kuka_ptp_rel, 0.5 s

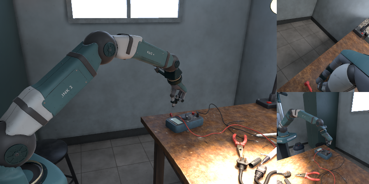R joints 15 48 64 41 20, 743 -159 77, -9 23 -97, 84 -51 -20, 0, tips 9 43 122, 17 50 125, 6 43 71. Torso joints 471. Camera -156 -484 485, 81 47 -35, 50 -86 0

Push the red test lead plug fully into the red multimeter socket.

PTP_REL {A1 -0.73, A2 1.00, A3 2.62, A4 -5.11, A5 1.12}
GRIP(21.8)
SET_thumb({thumb_x -0.3, thumb_y -10.9, thumb_z 0.2})
SET_index({index_x -0.3, index_y 10.7, index_z -0.6})
SET_middle({middle_x 0.0, middle_y 0.3, middle_z 1.1})
